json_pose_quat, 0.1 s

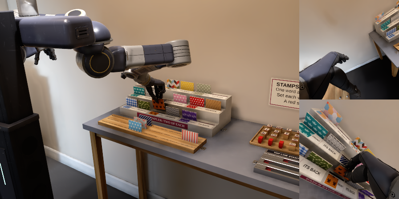R 571 -171 110, 15 -18 -97, 97 -16 18, 0, tips 15 40 124, 24 54 125, 6 54 126, -10 41 61, -21 40 55. L 372 350 320, 0 0 -100, -100 0 0, 96, tips 15 12 123, 21 -106 124, 4 -106 125, -13 -107 122, -28 -104 102. Base. Camera -626 -808 589, 82 47 -33, 48 -88 -5
{"right": {"position": [0.571, -0.171, 0.110], "rotation": [0.115, 0.763, 0.636, 0.000], "gripper": 0.000, "thumb": [0.015, 0.040, 0.124], "index": [0.024, 0.054, 0.125], "middle": [0.006, 0.054, 0.126], "ring": [-0.010, 0.041, 0.061], "little": [-0.021, 0.040, 0.055]}, "left": {"position": [0.372, 0.350, 0.320], "rotation": [0.001, 0.707, -0.707, -0.001], "gripper": 0.096, "thumb": [0.015, 0.012, 0.123], "index": [0.021, -0.106, 0.124], "middle": [0.004, -0.106, 0.125], "ring": [-0.013, -0.107, 0.122], "little": [-0.028, -0.104, 0.102]}, "base": [0.000, 0.000, 0.000]}

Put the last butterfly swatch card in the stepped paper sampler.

{"right": {"position": [0.570, -0.172, 0.105], "rotation": [0.121, 0.752, 0.648, 0.007], "thumb": [0.015, 0.044, 0.123], "index": [0.023, 0.053, 0.125], "middle": [0.006, 0.052, 0.125], "ring": [-0.010, 0.040, 0.061]}, "left": {"rotation": [0.000, 0.707, -0.707, -0.002]}}
